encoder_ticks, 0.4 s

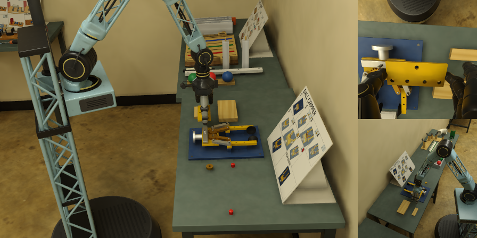R joints 23 34 9 125 -14 22 -72, 563 -138 111, 0 0 -100, 35 94 0, 126, tips 0 -78 176, 30 106 171, 0 71 179, -30 96 176. Torso joints 618. Camera -23 -1739 1113, 24 82 -52, 95 -32 -7
2311,2432,2152,3470,1892,2300,1228,126,0,-78,176,30,106,171,0,71,179,-30,96,176,618

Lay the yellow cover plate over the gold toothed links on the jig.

2432,2444,2163,3443,1875,2317,1130,111,0,-61,178,30,96,176,0,45,180,-30,95,176,618
